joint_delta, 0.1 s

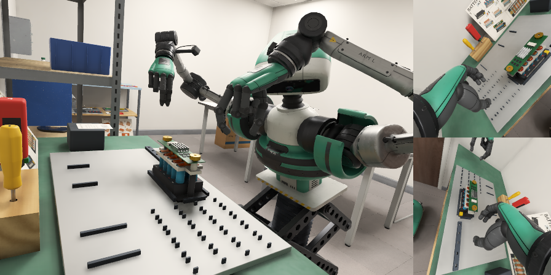R joints 138 64 -86 103 124 -82 -19, 481 -190 213, -1 0 -100, 42 91 -1, 45, tips 15 17 124, 24 76 125, 7 77 125, -10 41 66, -22 39 60. L joints 151 65 -94 117 101 -83 37, 479 188 215, 0 0 -100, -95 31 0, 45, tips 15 -17 124, 24 -77 126, 6 -77 125, -10 -40 66, -22 -39 60. Torso joints 121. Base. Camera 821 587 313, -54 -81 -24, -84 52 13

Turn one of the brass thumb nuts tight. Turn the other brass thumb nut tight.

done
